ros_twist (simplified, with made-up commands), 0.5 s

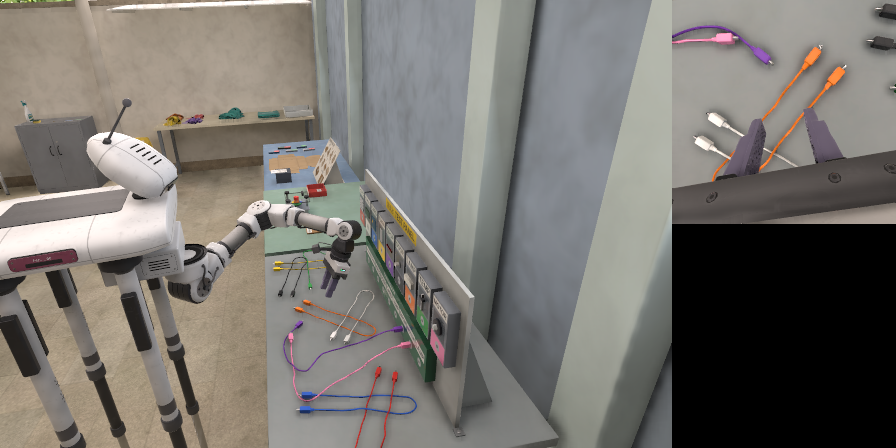R 662 -37 103, -40 -2 -92, -4 100 0, 43. Base. Camera 375 -1157 879, 26 87 -42, 95 -30 -4

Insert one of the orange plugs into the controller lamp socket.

twist: {linear: {x: -0.057, y: 0.097, z: -0.014}, angular: {x: 0.15, y: 0.51, z: -1.01}}
gripper: {position: 0.043}
cmd_vel: {linear: {x: 0.000, y: 0.000}, angular: {z: 0.000}}
